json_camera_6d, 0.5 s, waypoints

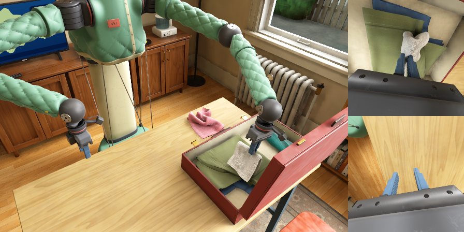R -359 144 1021, -1 78 63, 66 47 -58, 40. L 337 149 1087, -15 82 55, -82 21 -53, 8. Base. Camera 939, 1 -78 -63
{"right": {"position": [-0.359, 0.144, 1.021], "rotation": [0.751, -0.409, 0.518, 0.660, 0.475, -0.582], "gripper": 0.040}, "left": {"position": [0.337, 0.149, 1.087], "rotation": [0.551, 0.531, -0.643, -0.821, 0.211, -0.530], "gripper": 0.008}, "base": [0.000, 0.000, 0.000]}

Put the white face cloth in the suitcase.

{"right": {"position": [-0.359, 0.144, 1.021], "rotation": [0.751, -0.409, 0.517, 0.660, 0.475, -0.582], "gripper": 0.040}, "left": {"position": [0.395, 0.163, 1.148], "rotation": [0.551, 0.528, -0.646, -0.778, 0.048, -0.626], "gripper": 0.005}, "base": [0.000, 0.000, 0.000]}
